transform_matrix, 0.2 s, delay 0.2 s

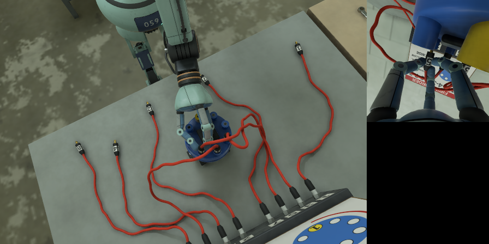R 613 -81 173, 91 -29 -29, 35 92 18, 14, tips 0 -12 147, 12 10 148, -8 14 147. Base. Camera 762 -129 784, -34 5 -94, 44 89 -11
matrix: -0.217 0.347 0.912 0.613 0.270 0.920 -0.286 -0.081 -0.938 0.184 -0.293 0.173; gripper: 0.014; thumb: 0.000 -0.012 0.147; index: 0.012 0.010 0.148; middle: -0.008 0.014 0.147
base: 0.000 0.000 0.000

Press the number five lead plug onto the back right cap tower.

matrix: -0.217 0.348 0.912 0.613 0.272 0.919 -0.286 -0.081 -0.938 0.186 -0.294 0.164; gripper: 0.000; thumb: 0.000 0.013 0.130; index: 0.005 -0.007 0.141; middle: -0.003 -0.006 0.139
